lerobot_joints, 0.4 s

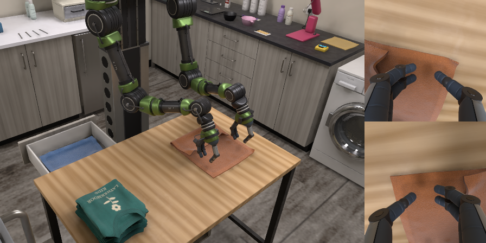R joints -21 17 91 -15 -70 -158, 601 -46 874, 0 0 -100, -100 1 0, 34, tips 0 -26 145, 12 25 146, -12 25 146. L joints -6 12 98 -9 -70 -167, 600 184 874, 0 0 -100, 99 12 0, 34, tips 0 26 145, 12 -25 146, -12 -24 147. Torso joints 637. Base. Camera 1386 -947 1851, -61 57 -56, 66 75 5
{"right_j1.pos": -21.4, "right_j2.pos": 16.6, "right_j3.pos": 91.1, "right_j4.pos": -14.8, "right_j5.pos": -70.3, "right_j6.pos": -158.0, "right_grip.pos": 27, "right_thumb_x.pos": 0.0, "right_thumb_y.pos": -25.9, "right_thumb_z.pos": 145.3, "right_index_x.pos": 11.5, "right_index_y.pos": 24.8, "right_index_z.pos": 146.3, "right_middle_x.pos": -11.5, "right_middle_y.pos": 25.1, "right_middle_z.pos": 146.4, "left_j1.pos": -5.8, "left_j2.pos": 11.9, "left_j3.pos": 97.6, "left_j4.pos": -8.5, "left_j5.pos": -70.2, "left_j6.pos": -167.2, "left_grip.pos": 27, "left_thumb_x.pos": 0.0, "left_thumb_y.pos": 26.2, "left_thumb_z.pos": 144.9, "left_index_x.pos": 11.5, "left_index_y.pos": -25.2, "left_index_z.pos": 146.4, "left_middle_x.pos": -11.5, "left_middle_y.pos": -23.9, "left_middle_z.pos": 146.9, "t1.pos": 636.7, "forward.pos": 0.0, "left.pos": 0.0, "turn_left.pos": 0.0}

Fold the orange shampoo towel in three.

{"right_j1.pos": -20.3, "right_j2.pos": 20.6, "right_j3.pos": 84.6, "right_j4.pos": -14.3, "right_j5.pos": -67.6, "right_j6.pos": -158.5, "right_grip.pos": 27, "right_thumb_x.pos": 0.0, "right_thumb_y.pos": -25.8, "right_thumb_z.pos": 145.3, "right_index_x.pos": 11.5, "right_index_y.pos": 25.0, "right_index_z.pos": 146.1, "right_middle_x.pos": -11.5, "right_middle_y.pos": 25.3, "right_middle_z.pos": 146.7, "left_j1.pos": -5.6, "left_j2.pos": 15.9, "left_j3.pos": 91.6, "left_j4.pos": -7.7, "left_j5.pos": -68.1, "left_j6.pos": -168.3, "left_grip.pos": 27, "left_thumb_x.pos": 0.0, "left_thumb_y.pos": 25.9, "left_thumb_z.pos": 144.9, "left_index_x.pos": 11.5, "left_index_y.pos": -25.1, "left_index_z.pos": 146.4, "left_middle_x.pos": -11.5, "left_middle_y.pos": -23.9, "left_middle_z.pos": 146.2, "t1.pos": 636.7, "forward.pos": -0.1, "left.pos": 0.0, "turn_left.pos": 0.0}
